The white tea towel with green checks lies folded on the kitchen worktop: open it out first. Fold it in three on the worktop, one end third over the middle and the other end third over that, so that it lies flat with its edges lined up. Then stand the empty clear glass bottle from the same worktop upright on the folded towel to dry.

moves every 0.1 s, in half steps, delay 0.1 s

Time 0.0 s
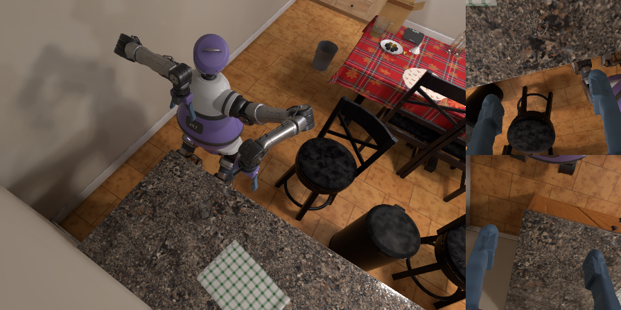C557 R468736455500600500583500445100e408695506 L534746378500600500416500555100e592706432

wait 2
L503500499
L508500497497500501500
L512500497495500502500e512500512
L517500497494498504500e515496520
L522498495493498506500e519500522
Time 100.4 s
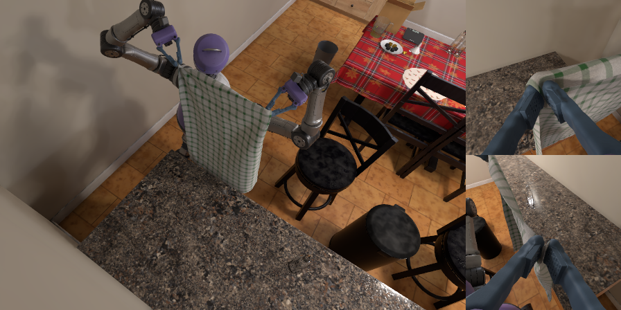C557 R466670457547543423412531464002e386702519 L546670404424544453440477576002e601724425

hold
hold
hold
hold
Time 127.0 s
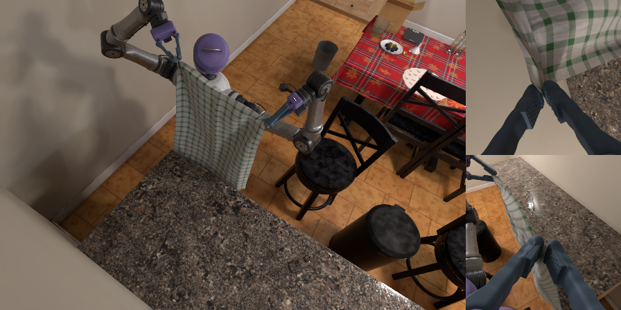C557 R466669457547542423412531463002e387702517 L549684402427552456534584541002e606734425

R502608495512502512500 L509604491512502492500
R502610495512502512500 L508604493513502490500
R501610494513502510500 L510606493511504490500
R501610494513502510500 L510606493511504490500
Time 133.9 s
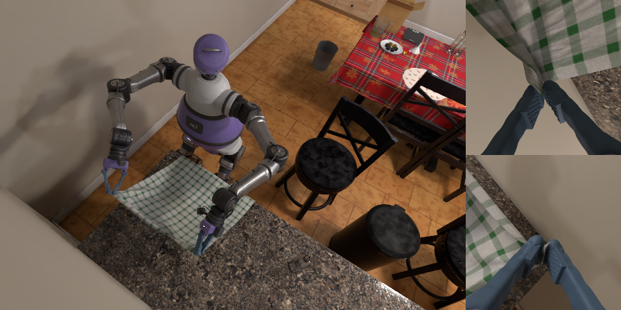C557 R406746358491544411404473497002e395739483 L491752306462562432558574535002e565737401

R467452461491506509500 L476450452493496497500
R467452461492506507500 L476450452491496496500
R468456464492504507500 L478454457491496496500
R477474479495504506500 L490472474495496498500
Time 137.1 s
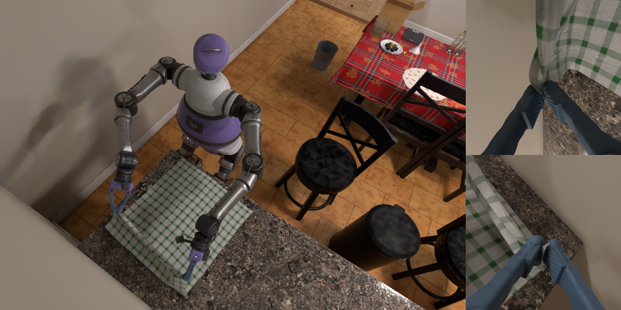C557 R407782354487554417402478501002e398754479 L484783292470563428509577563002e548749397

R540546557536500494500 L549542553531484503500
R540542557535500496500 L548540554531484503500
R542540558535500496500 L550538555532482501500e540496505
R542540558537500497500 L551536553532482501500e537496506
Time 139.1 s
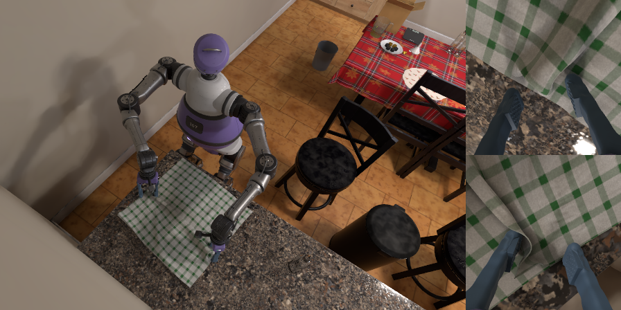C557 R431805384495594466401491492055e402755477 L509805320489597478488520597054e561750398

hold
hold
hold
hold
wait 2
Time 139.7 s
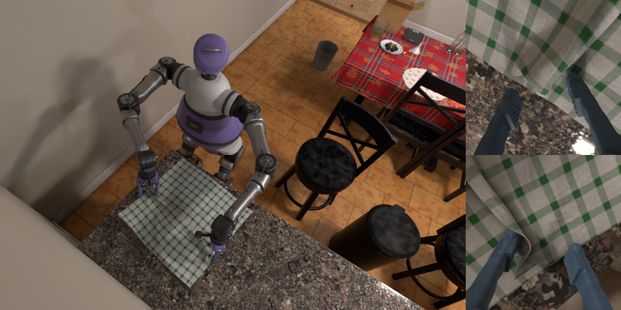C557 R431805384495594466401491491055e402754477 L509805320490597478488520597055e561750398

R500498500 L500496500
R500488500e503482499 L500486500e500482500
R500470500e503464499 L500472500e500466500
R500456500e503458499 L500458500e500460500
R500450500e503456499 L500448500e500458500
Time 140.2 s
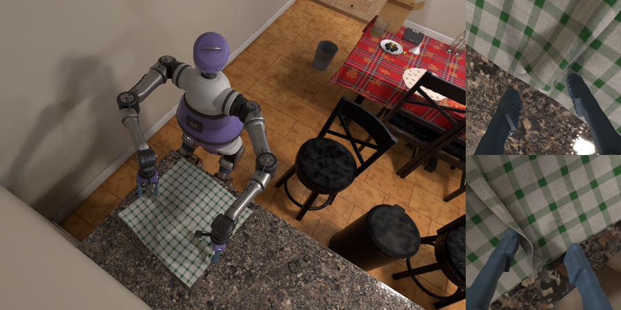C557 R431800384495594466401491491055e402748477 L509800320490597478488520597055e561744398

R500456500e500458500 L500454500e500458500
R500458500e500458500 L500458500e500458500
R500460500e500458500 L500462500e500458500
R500458500e500458500 L500460500e500458500
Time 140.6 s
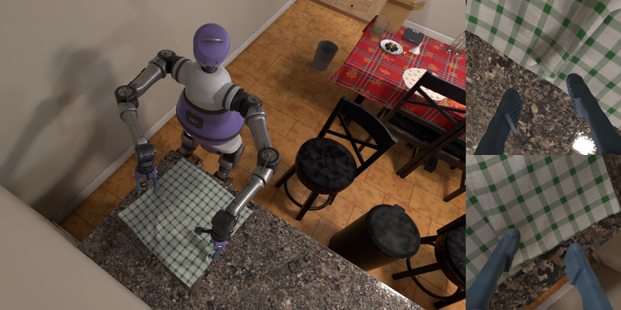C557 R431790384495594466401491491055e402738477 L509790320490597478488520597055e561734398

R500460500e500460500 L500458500e500460500
R500460500e500460500 L500460500e500460500
R500460500e500460500 L500460500e500460500
R500462500e500462500 L500464500e500462500
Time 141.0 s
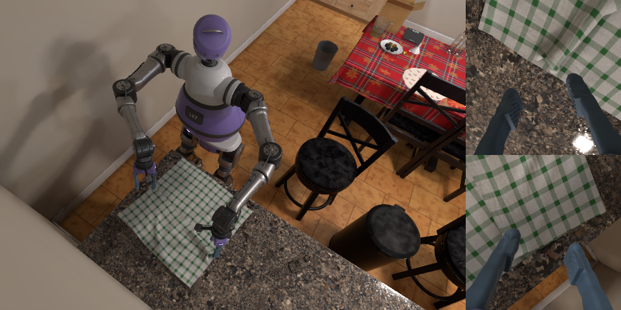C557 R431782384495594466401491491055e402732477 L509782320490597478488520597055e561727398

R500472500e500466500 L500472500e500466500
R500486500e500478500 L500486500e500476500
hold
hold
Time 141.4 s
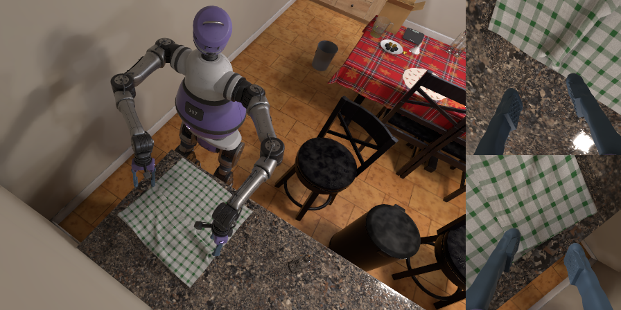C557 R431776384495594466401491491055e402725477 L509776321490597478488520597055e561720398

hold
hold
R523508532506500501500 L526508529503500497500
R546520564513500499503 L554518561508500497503
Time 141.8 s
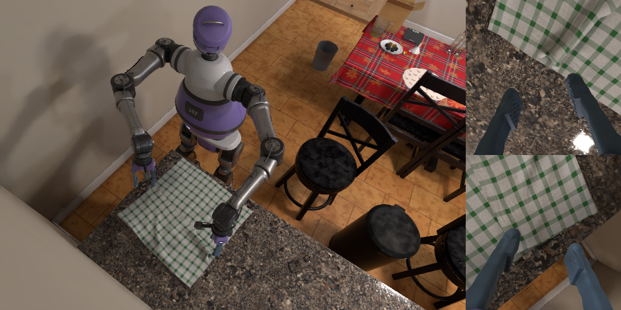C557 R431776385495594467401492491055e401725477 L510776321490597479488520597055e564720399

R557522578514500498500 L568522574510500498500
R557520578515500496500 L566522573511500496500
R551524578517500497500 L562522572511500494500e574500531
R551524578516500498500 L562522572511500494500
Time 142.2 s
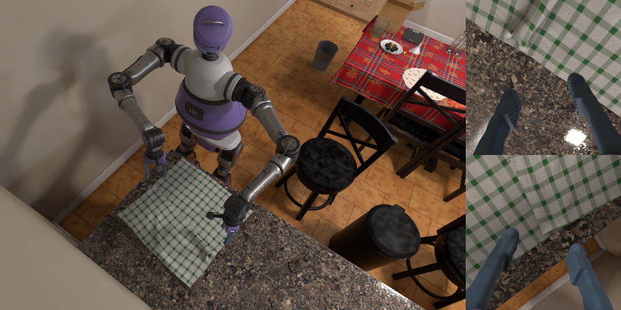C557 R442780400496597475401494490058e398725479 L522780335493598484488515598058e579721403

R555522577516500498500 L564522572511500496500
R555522577517500497500 L566524573511500496500
R554522575517500497500 L565524571511500494500
R554522575517500497503 L563522570511500494503
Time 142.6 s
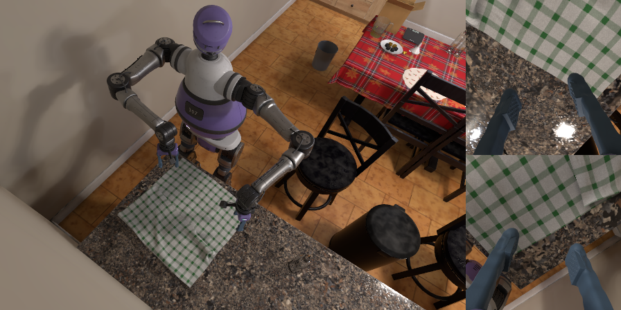C557 R455786419498599488401497490058e397728479 L538786353496600492488507599058e598724414

R553522577517500497500 L562522572511500496500
R551520571514500498500 L559520568511500496500
R531512543 L537512541508500497500
R510504513504500500500 L510504511
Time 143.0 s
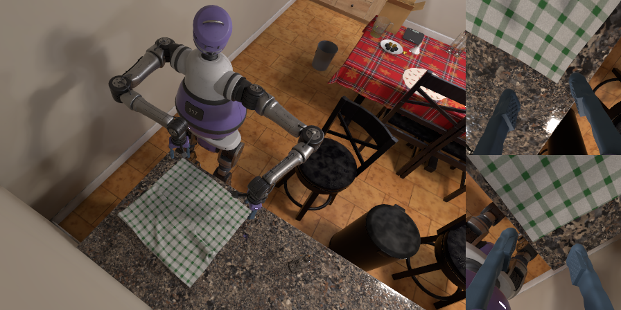C557 R466790434500600498401500490061e399730478 L550790366500600499489501599061e607727422

R497502501503500499500
hold
R500500500
hold
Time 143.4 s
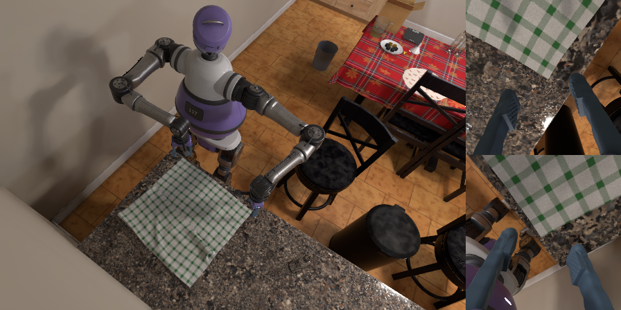C557 R467791435500600500401500490061e399730478 L551791368500600500489500599061e608727423

hold
L500500500
L495500496500504500496
L473498477497516501500
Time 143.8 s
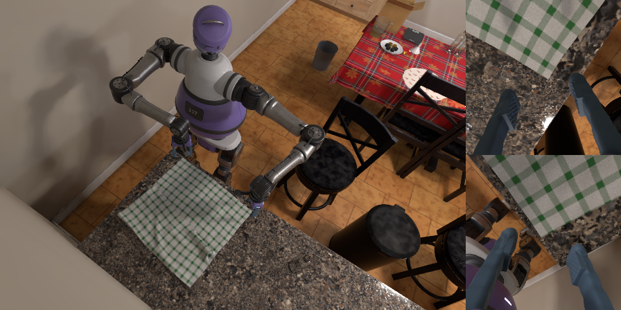C557 R467791435500600500401500490061e399730478 L551791368500600500489500599061e608727423

L446496454496528500493
L433496444494532499500e440480449
L434498442492534499496
L436496443491536500500
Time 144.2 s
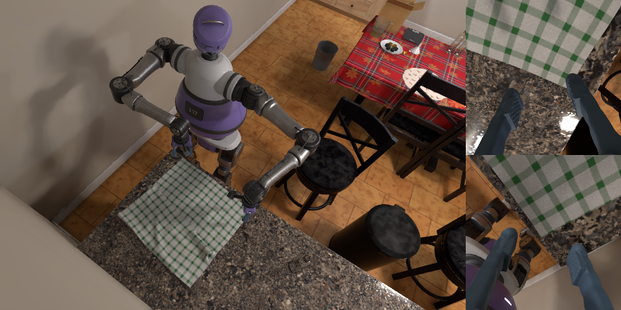C557 R467791435500600500401500490061e399730478 L541791360500600498506502600054e599725415

L435496445493534501497
L434496442493534501500
L434496442494534499496
L435496445492534499500
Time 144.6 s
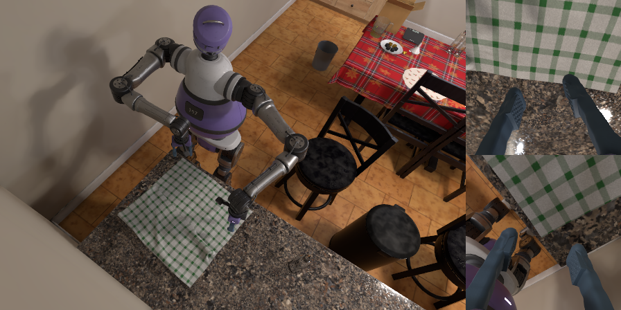C557 R467791435500600500401500490061e399730478 L527790347498600493533507594047e585723406

L435498445491534500500
L437502445493532501500e425502477
L440510447493528501500e423502481
L446524449496516500500
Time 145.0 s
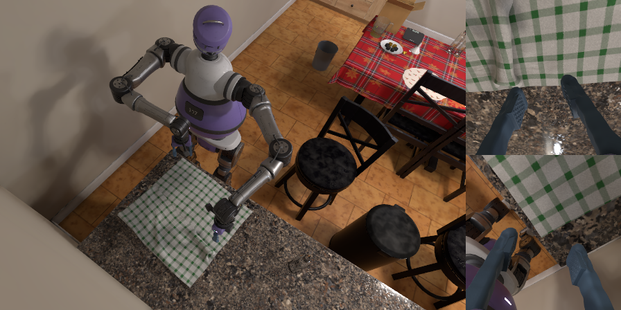C557 R467791435500600500401500490061e399730478 L511790333496599489558512581043e563724398

L453536457498504499497
L467542470
L482544481497500501500
L493542490
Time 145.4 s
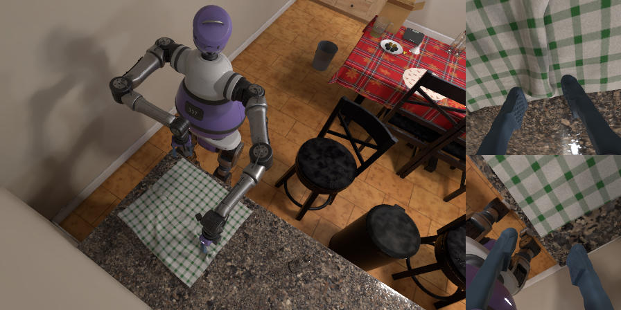C557 R467791435500600500401500490061e399730478 L502796325496599488562512578041e550729397

L499536497499500502480
L500522500500500500500
L500506500500502500475
L500500500500500500500
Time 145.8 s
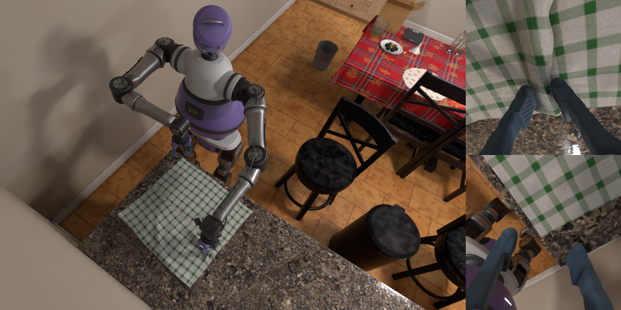C557 R467791435500600500401500490061e399730478 L501804324495599488562513577020e547733397

hold
hold
hold
hold
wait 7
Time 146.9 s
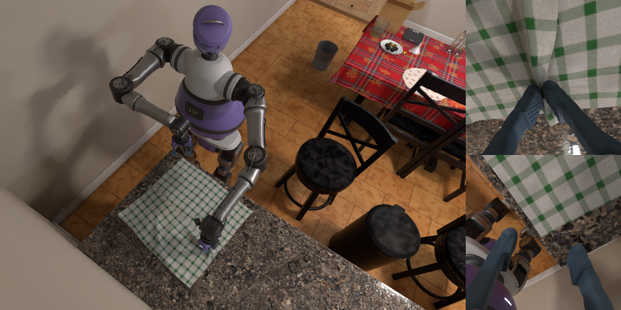C557 R467791435500600500401500490061e399730478 L501804324495599488562513577002e547733397

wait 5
L495506496497500501500
L493510490
L492512490
L493512490503498499500
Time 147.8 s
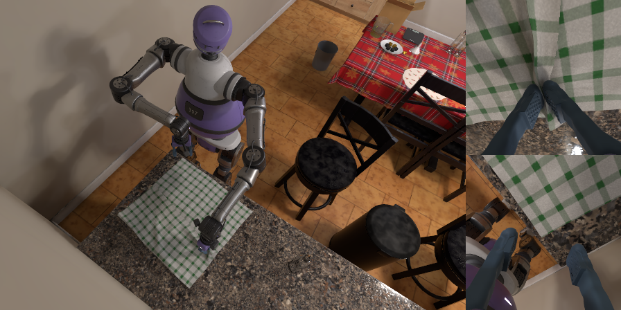C557 R467791435500600500401500490061e399730478 L500805322494599487562514577002e544735397

L503508499506500496500
L513504510509500495500
L519502515513500495500
L519500515513500495500
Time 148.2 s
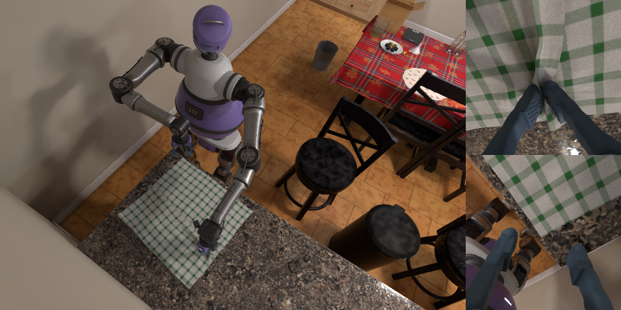C557 R467791435500600500401500490061e399730478 L501806323497600492562508578002e540736397

L511500509
hold
hold
hold
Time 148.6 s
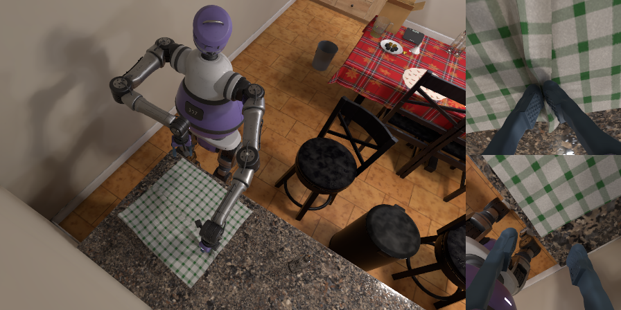C557 R467791435500600500401500490061e399730478 L503806325499600496562504578002e540736397

hold
hold
hold
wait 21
L500504500505500498500
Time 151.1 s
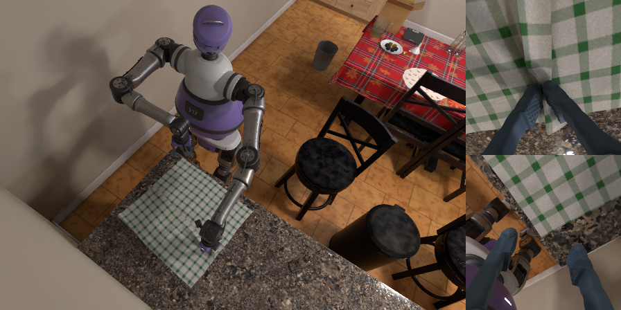C557 R467791435500600500401500490061e399730478 L503806325499600496562504578002e540736397

L502508501508500497510
L502508505505500498508
L505504509501502498518
L509504509500500500500
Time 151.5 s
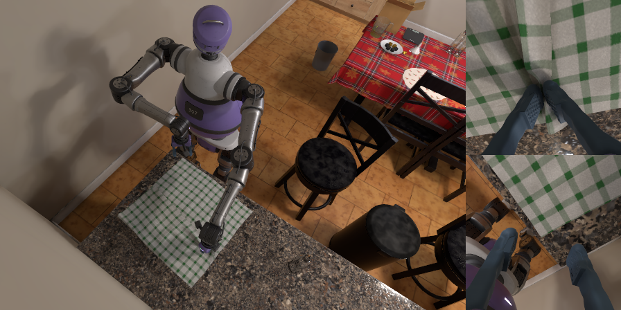C557 R467791435500600500401500490061e399730478 L503807325500600500562500578003e534738398

L509500509500498500518
L507500510500500500500
L507500510500502500527
L508502510
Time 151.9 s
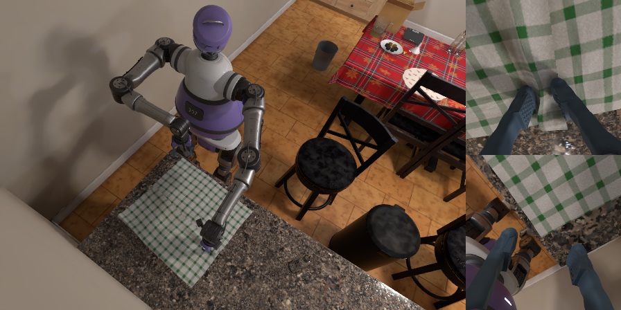C557 R467791435500600500401500490061e399730478 L505807327500600500562500578029e542736397

L507502508502498501500
L505502504
hold
hold
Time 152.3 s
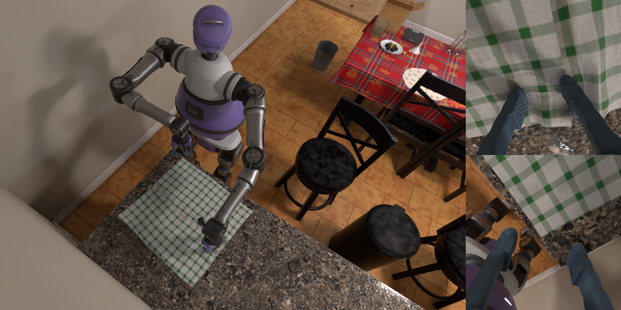C557 R467791435500600500401500490061e399730478 L506807329500600500562500579040e546736397

hold
L500468500500500500503e509474500
L504436502500498500507
L518432514500492500500
L534450533500482500503
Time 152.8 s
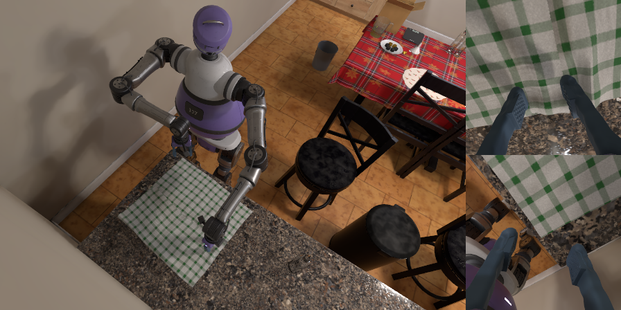C557 R467791435500600500401500490061e399730478 L507800329500600500561500579046e548731397

L556472547500472500500
L569488557500468500500
L571496561500464500500
L571496562502462501505e595486534
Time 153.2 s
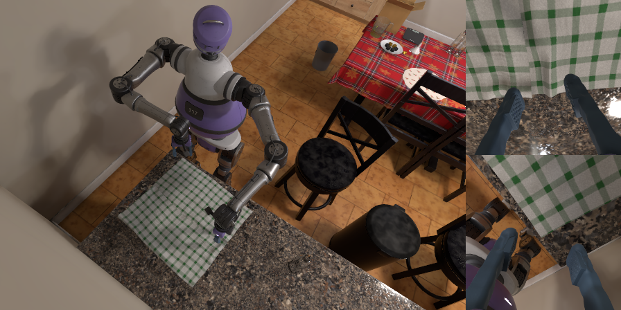C557 R467791435500600500401500490061e399730478 L518793339500600499546500589049e569726399

L572498563503464499500
L572496563503464499503
L572496563502464501500
L571496562502464501503
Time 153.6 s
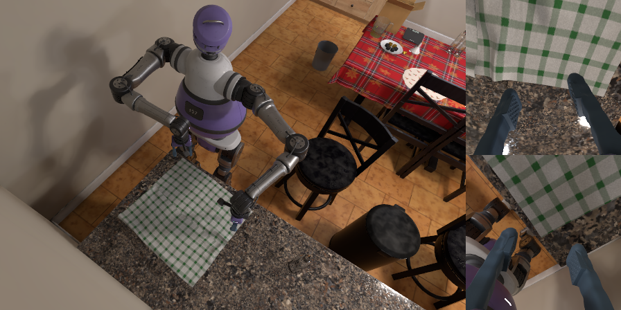C557 R467791435500600500401500490061e399730478 L536792355500600500516500599057e595725412

L571496561502464501500
L567498556503466499500
L544500535501478498500
hold
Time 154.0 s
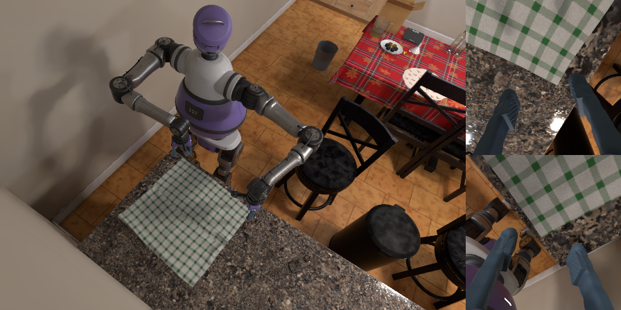C557 R467791435500600500401500490061e399730478 L549791366500600500492500600060e607726421

L500500500
hold
R500504500500498500495 L498506499
R498534499500494500500 L494534499500504500500
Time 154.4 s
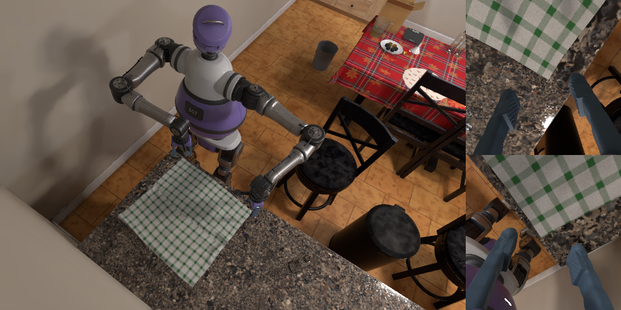C557 R467791435500600500401500490061e399730478 L551791368500600500489500599060e608727423

R495566498500492500500 L489564500500506500500
R495570498 L491568500
R498556499 L496554500
R502538501 L499536502
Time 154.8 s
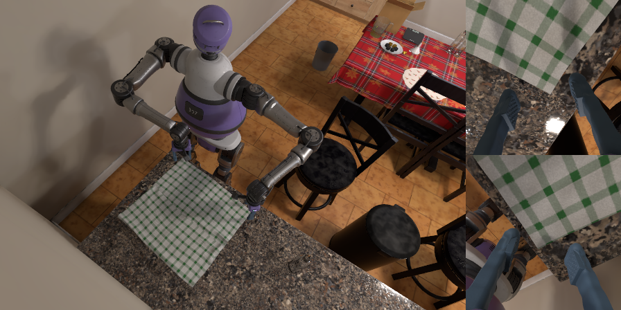C557 R466803435500600500401500486056e400737478 L549804368500600500491500600060e606728420

R502524501500500500486 L499524502500500500485
R503514497 L497514503500502500500
R504506495500502500490 L494506504500502500470
R508506493500500500490 L493506506
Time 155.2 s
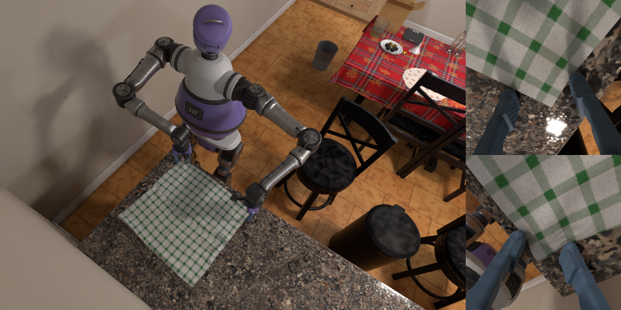C557 R466807435500600500401500486042e400739478 L549807368500600500492500600059e605729420

R508506493500498500490 L494506504500498500490
R508506493500500500490 L491504505500500500490
R507504494500502500490 L490504507500502500490
R508504493502500501490 L488504508500502500490
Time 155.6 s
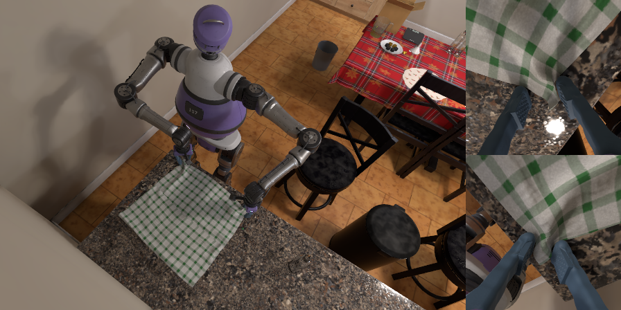C557 R468808433500600499401500486017e403739477 L547808370500600500492500600032e605729420

R508502493502498501493 L488504508500500500490
R504502495500500500494 L494502504500500500490
L495502502502500501490
L497502501502500501490
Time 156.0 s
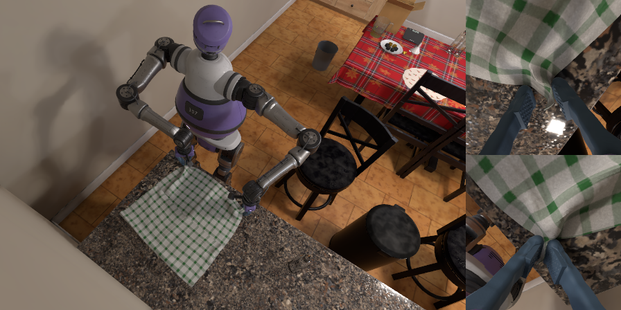C557 R470808432500600500401500486003e404740477 L546808371500600500493500600013e604729419

R500498500 L500498500500498500494
R500482500 L502482501500498500495
R500466500 L500466500
R500474500 L500474500
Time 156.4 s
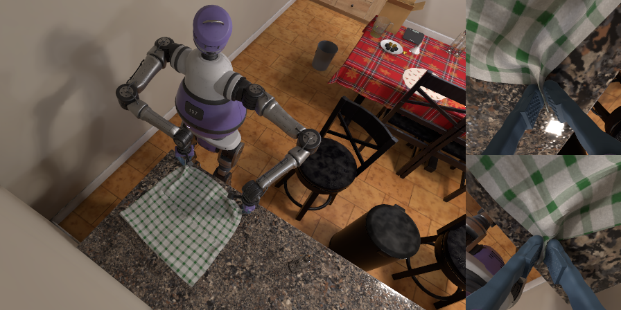C557 R470806432500600500401500486003e404739477 L546807371500600501492499600003e605729419

L500490500
R500500500
hold
hold
